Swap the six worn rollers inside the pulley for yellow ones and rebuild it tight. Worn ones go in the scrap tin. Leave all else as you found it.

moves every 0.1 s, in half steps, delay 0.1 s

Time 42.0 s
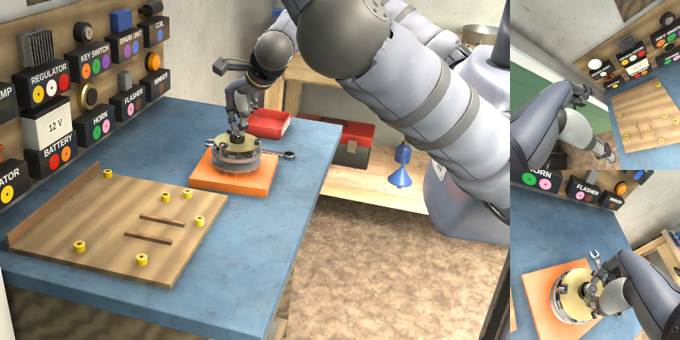C527 R495616518500600500453500588009t515530624i515564625m507544574r490540566l478539560e549544560 L468535450500600500600500492096t515512623i521394624m504394625r487393622l472396602e523533390

R498502502t501513496i502488497m500500497r500500497l501500497
Rt501517494i502484495
R498502502500498500500t502517494m500500497r500500497l501500497
R498500502500480500500t502518494m500500497r500500497
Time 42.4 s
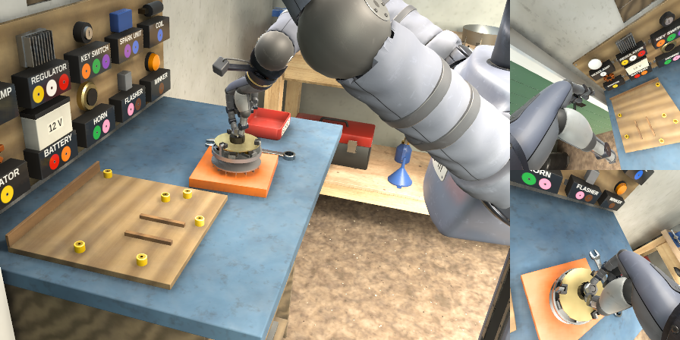C527 R495616518500600500453500588006t514531624i516561625m507544571r490540563l479539557e550544560 L468535450500600500600500492096t515512623i521394624m504394625r487393622l472396602e523533390

R500500502500454500500m500500497r500500497l500500498
R500500502500428500500m500500497r500500497l500500498e544506554
R498500502500408500500m500500497r500500497l500500498
R500500500498398502500e570526576
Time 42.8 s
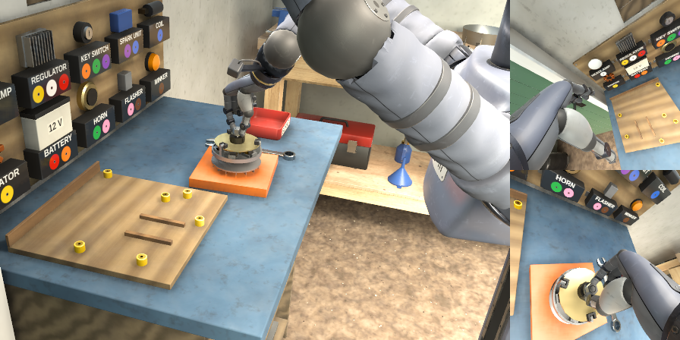C527 R495616518500600500428500570006t516531624i516560625m507544568r490540560l479539555e555545566 L468535450500600500600500492096t515512623i521394624m504394625r487393622l472396602e522533390

R500500500498396502500m500500497r500501498l500501498
R500500500500400502500
R500500500500408500500
R498500500498414500500m500501498r499501499l500501499e536528532
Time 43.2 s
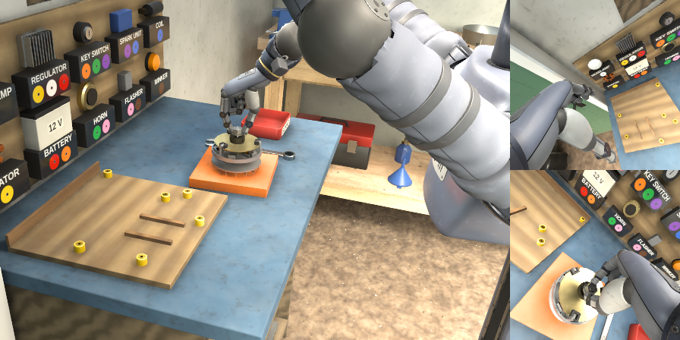C527 R495616518500600500400500503005t517532624i516561625m507544564r491541557l479540552e568552580 L468535450500600500600500492096t515512623i521394624m504394625r487393622l472396602e522533390

R498500500498418500500
R500498500498420502500
R498500500498420502500t500516495i503485495r500502499l500501499e496558514
R498500500500418502500e480578508
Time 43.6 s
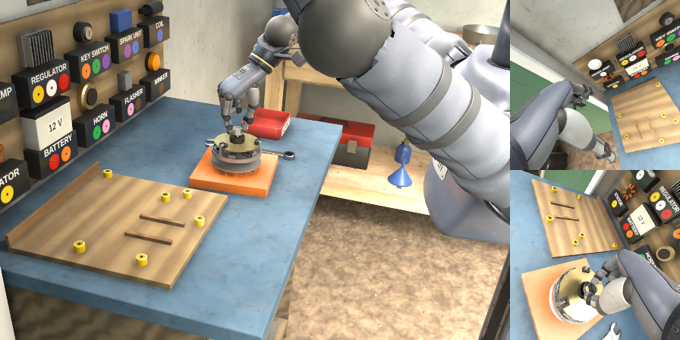C527 R495616518500600500413500451006t516532624i515561625m507545563r490541557l478541552e573558585 L468535450500600500600500492096t515512623i521394624m504394625r487393622l472396602e522533390

R500500502500416500500
R500500500500406500500
R500500500500398500500
R500500500500396500500
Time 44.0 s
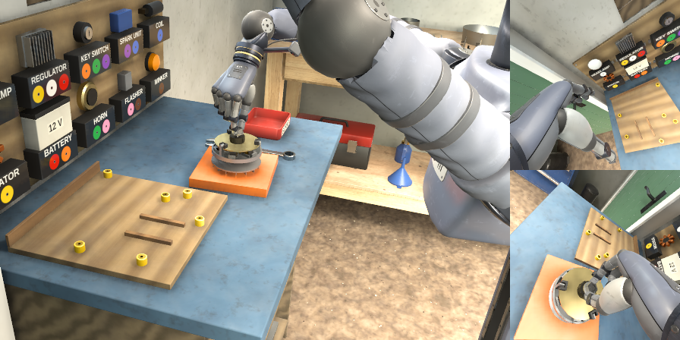C527 R495616518500600500465500406006t516533624i517561625m507545562r490543556l478542551e567570585 L468535450500600500600500492096t515512623i521394624m504394625r487393622l472396602e523533390

R500500500500400500500
R500500500500410500500
R500498498500430500500e452494454
R502492500502462500500
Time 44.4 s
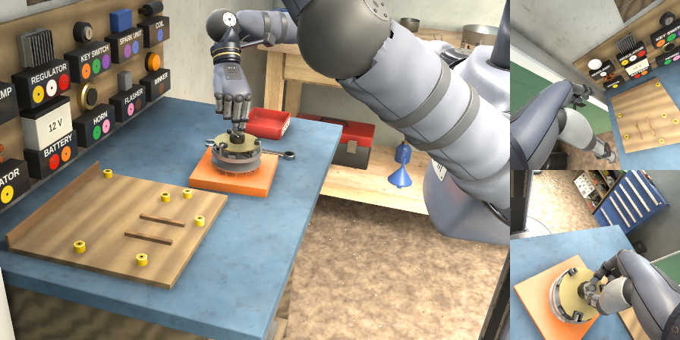C527 R495616518500600499535499407005t516533624i517562625m507545562r490543556l478542551e552575575 L468535450500600500600500492096t515512623i521394624m504394625r487393622l472396602e523533390

R502486500
R500478498
R498474492500502500500
R490478472500504500500
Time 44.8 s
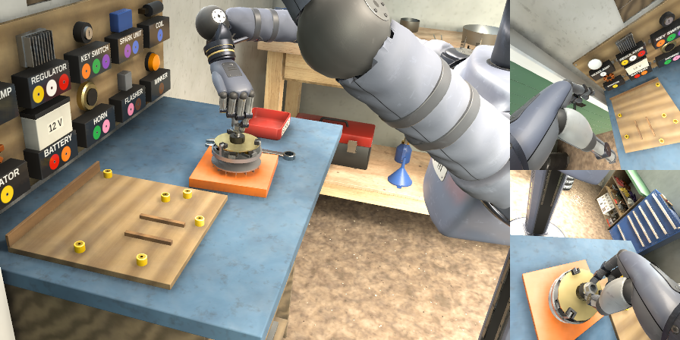C527 R495613518500600500551500414006t516533624i517561625m507545562r490543556l478542551e549572571 L468535450500600500600500492096t515512623i521394624m504394625r487393622l472396602e522533390

R484492450500508500500
R476514428500512500500
R472538416500514500500
R472558412500514500500e468520458
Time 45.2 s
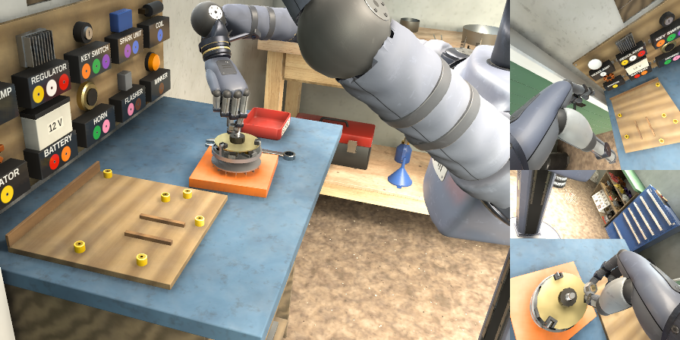C527 R492612508500600500546500411006t516533624i517561625m507545562r490543556l478542551e544572566 L468535450500600500600500492096t515512623i521394624m504394625r487393622l472396602e522533390

R474570416500514500500e468522456
R478572430500512502500
R482572448500508502500
R488566468498506502500
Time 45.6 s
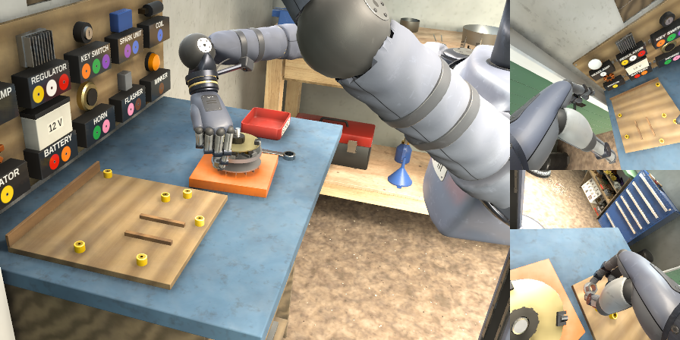C527 R486626491500600500537500407005t516533624i517561625m507545562r490543556l478542551e537577557 L468535450500600500600500492096t515512623i521394624m504394625r487393622l472396602e523533390

R494556484
R500542494
R502528500e500506500
R500512500e500498500
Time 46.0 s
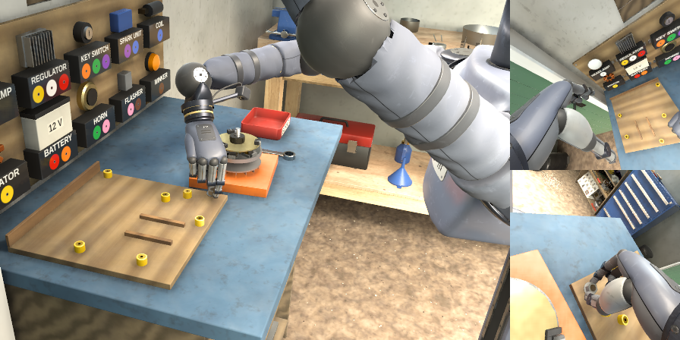C527 R484638486500600499535499406005t516533624i517561625m507545562r490543556l478542551e536584553 L468535450500600500600500492096t515512623i521394624m504394625r487393622l472396602e522533390

hold
hold
hold
Rt501510497i501490497
R500502502502498500500t500502499i500498499
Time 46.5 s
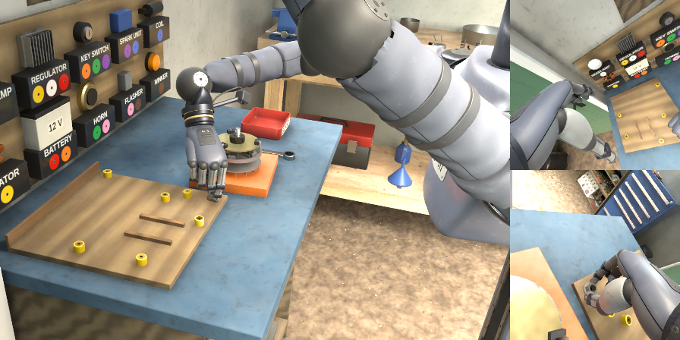C527 R484639486500600499535499406006t516533624i517561625m507545562r490543556l478542551e536584553 L468535450500600500600500492096t515512623i521394624m504394625r487393622l472396602e523533390

Rt500499500i500501500
R500496500500502500500t500498500i500502500
R500480500t500497500i500504500
R502458504500502500500t500495500i500505500m500500501r500499501l500500501
